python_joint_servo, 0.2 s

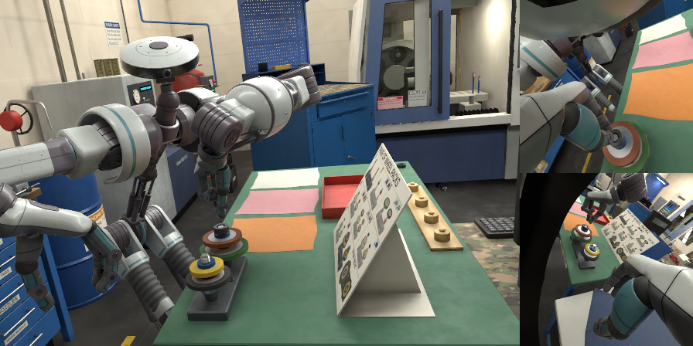R joints -12 94 54 80 127 -92 -74, 583 -656 226, 0 -1 -100, 32 95 -1, 58, tips 21 18 154, 30 97 155, 6 97 155. L joints 133 -3 -94 85 136 -104 -115, 506 -221 183, 0 0 -100, 90 -44 0, 0, tips 21 -46 153, 25 -65 155, 8 -54 93. Torso joints 387. Base. Camera 1184 -945 546, -57 77 -28, 82 57 -11
right.servo_j([-0.209, 1.645, 0.942, 1.400, 2.216, -1.607, -1.288])
right.gripper.move(0.058)
right.move_thumb(0.021, 0.018, 0.154)
right.move_index(0.030, 0.097, 0.155)
right.move_middle(0.006, 0.097, 0.155)
left.servo_j([2.325, -0.060, -1.648, 1.483, 2.371, -1.807, -2.014])
left.gripper.move(0.000)
left.move_thumb(0.021, -0.046, 0.153)
left.move_index(0.025, -0.065, 0.155)
left.move_middle(0.008, -0.054, 0.093)
torso.move(0.387)
base.move(0.000, 0.000, 0.000)

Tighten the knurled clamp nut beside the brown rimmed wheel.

right.servo_j([-0.211, 1.643, 0.941, 1.401, 2.215, -1.606, -1.289])
right.gripper.move(0.059)
right.move_thumb(0.022, 0.018, 0.154)
left.servo_j([2.305, -0.027, -1.634, 1.498, 2.385, -1.735, -1.876])
left.move_thumb(0.021, -0.049, 0.153)
left.move_index(0.024, -0.067, 0.155)
torso.move(0.388)
